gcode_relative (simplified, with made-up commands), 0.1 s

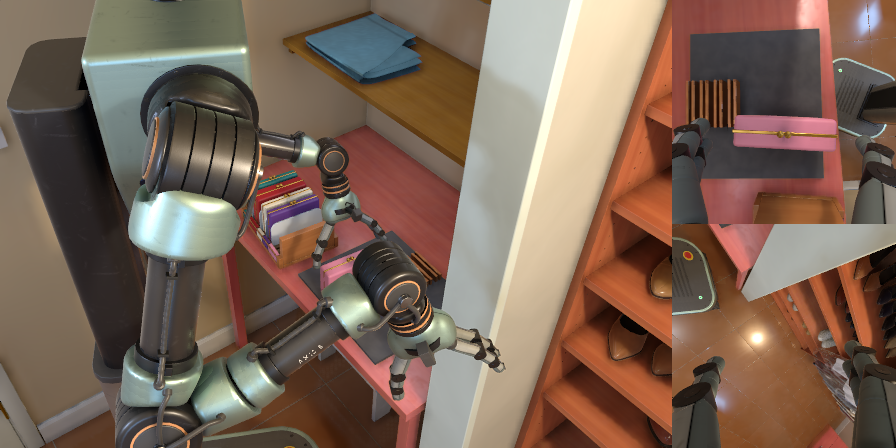R 362 -266 398, 41 0 -91, 91 -5 40, 126, tips 0 -75 146, 12 74 147, -12 74 147. L 329 278 133, 15 -28 -95, -94 -34 -5, 126, tips 0 85 139, 12 -84 140, -12 -84 140. Base. Camera 112 -795 1185, 13 74 -66, 99 -17 0

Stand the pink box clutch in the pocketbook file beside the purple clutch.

T2 G91 G1 X0.6 Y0.1 Z-4.7
